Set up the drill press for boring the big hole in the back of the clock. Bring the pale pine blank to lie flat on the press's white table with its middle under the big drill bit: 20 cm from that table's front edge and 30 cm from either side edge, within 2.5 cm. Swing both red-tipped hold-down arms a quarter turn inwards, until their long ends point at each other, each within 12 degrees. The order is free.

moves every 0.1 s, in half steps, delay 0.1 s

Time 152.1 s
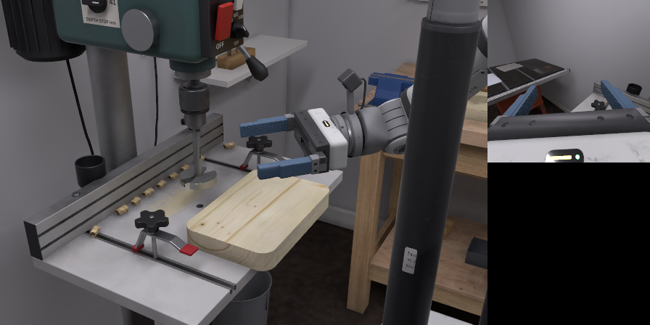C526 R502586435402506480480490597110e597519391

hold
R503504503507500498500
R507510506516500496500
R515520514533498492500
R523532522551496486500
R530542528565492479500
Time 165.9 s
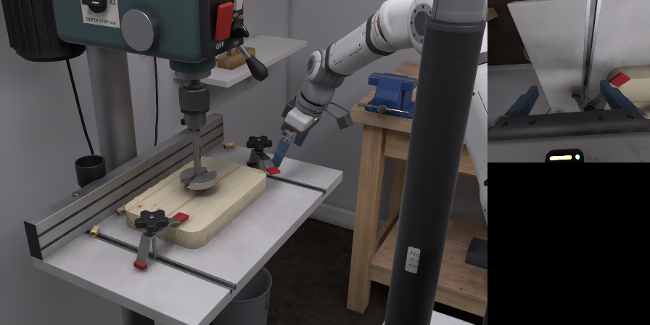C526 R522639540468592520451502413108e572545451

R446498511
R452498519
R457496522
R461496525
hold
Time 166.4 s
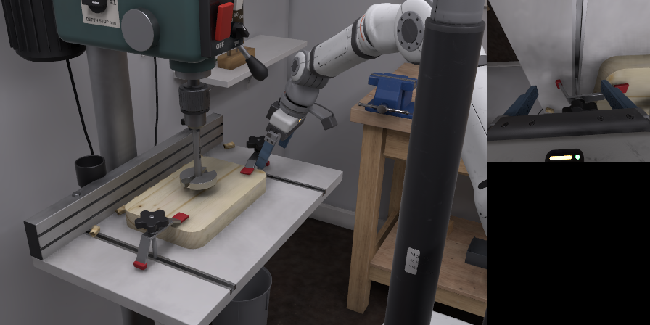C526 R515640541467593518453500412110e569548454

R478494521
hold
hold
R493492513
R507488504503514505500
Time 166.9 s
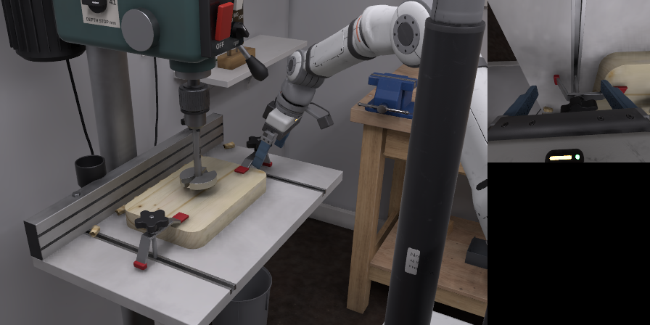C526 R514640541466592518453500412110e569548454

R534482488
R560474468500510502500
R572462452498506500500
R567450447497504497500
R563438446497502497500
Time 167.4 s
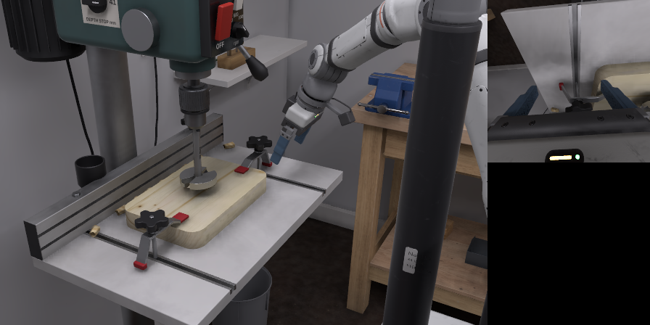C526 R527632532468592520448500414110e577537443

R563432446497500495500
R558434449497500495500
R551442455
R538456466497500497500
R524470477
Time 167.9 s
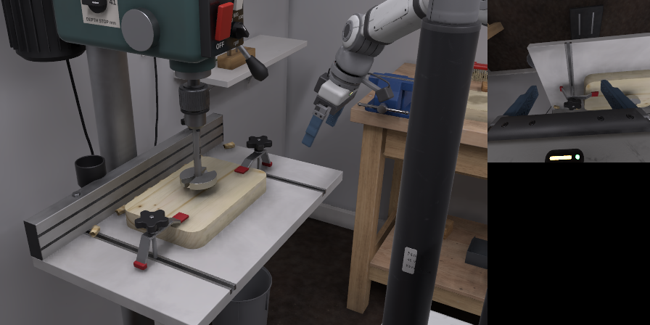C526 R541616520470594518448500415110e586527427

R511488490
hold
hold
hold
R500498500
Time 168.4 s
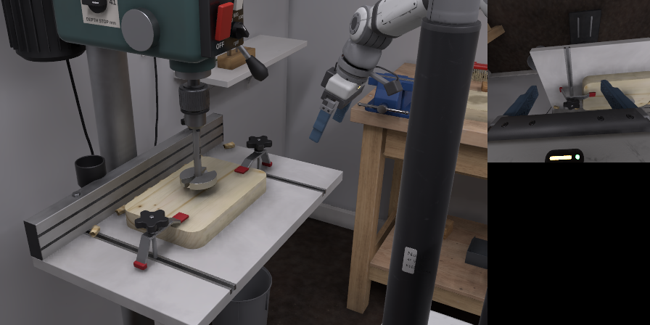C526 R543614518471594518448500415110e586527425

hold
hold
hold
hold
hold
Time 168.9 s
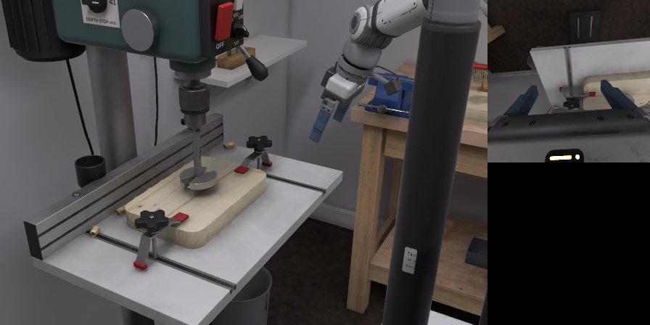C526 R543614518471594518448500415110e586527425

hold
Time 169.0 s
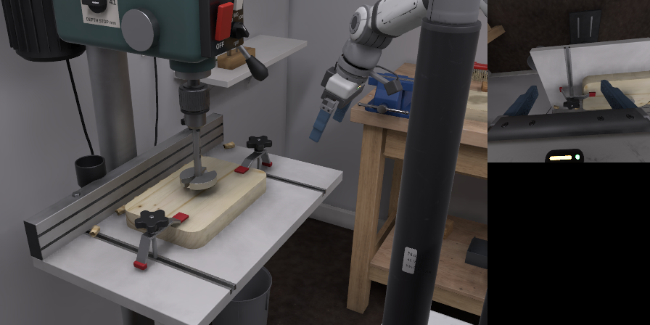C526 R543614518471594518448500415110e586527425

hold
hold
hold
hold
hold
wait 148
done
